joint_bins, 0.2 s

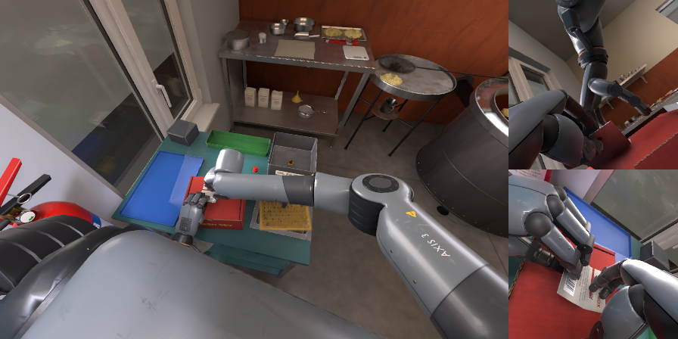R joints 70 -3 -94 76 56 -48 19, 390 270 134, 6 -21 -98, 13 97 -20, 72, tips 17 2 124, 28 90 125, 6 92 125, -17 93 121. L joints -54 -2 9 112 164 -37 -153, 327 301 143, 83 16 -53, -52 -9 -85, 0, tips 17 -44 122, 24 -57 124, 6 -57 123, -13 -55 120. Torso joints 841. Base. Head 22 55. Camera 116 26 765, 53 21 -82, 37 -93 0

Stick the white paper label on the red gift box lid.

128 128 128 128 128 128 128 196 128 128 128 128 128 128 128 128 128 128 128 128 128 128 128 129 128 130 128 0 128 128 128 128 128 128 128 128 128 128 128 128 128 128 128 128 128 128
